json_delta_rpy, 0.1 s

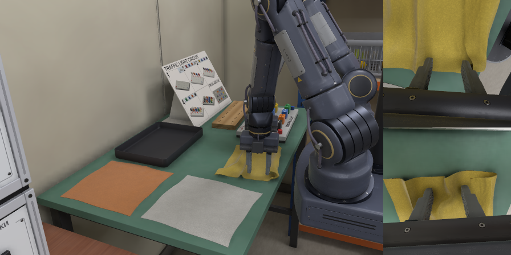R 339 -147 13, 0 0 -100, -99 -16 0, 44. L 293 39 26, 0 0 -100, -99 -16 0, 44. Base. Camera 35 970 550, 43 -83 -37, -89 -45 -4

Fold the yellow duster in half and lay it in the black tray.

{"left": {"position": {"x": 0.1, "y": 0.2, "z": 1.0}}}
